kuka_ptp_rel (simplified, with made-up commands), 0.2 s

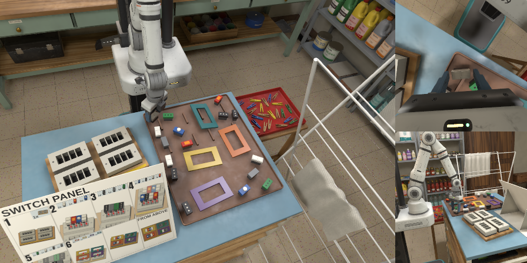R joints 5 16 143 -7 26 146, 352 -36 893, -10 -5 -99, -58 81 2, 58. Torso joints 505. Base. Camera 1052 -190 1779, -51 28 -81, 35 93 10

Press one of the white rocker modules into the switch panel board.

PTP_REL {A1 -0.05, A2 0.14, A3 -0.12, A4 -0.01, A5 0.05, A6 0.06}
GRIP(34.7)
